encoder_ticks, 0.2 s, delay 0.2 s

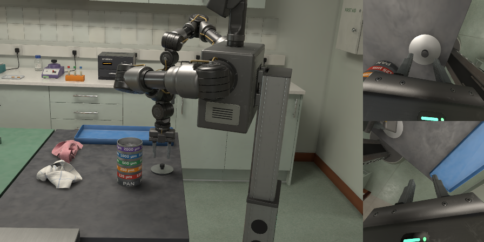R joints 118 46 -117 134 -72 9 100, 399 -300 272, 0 0 -100, 96 -26 0, 44. L joints 84 -18 -114 93 -68 -7 126, 350 -90 76, 0 0 -100, -96 -26 0, 51. Torso joints 878. Base. Camera -168 1400 743, 27 -92 -30, -96 -29 5
3387,2576,714,3576,1224,2148,3186,44,2999,1841,746,3105,1277,1965,3483,51,878,0,0,2048

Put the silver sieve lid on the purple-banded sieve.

3387,2577,714,3575,1224,2148,3185,44,2983,1837,734,3092,1285,1954,3477,51,878,0,0,2048
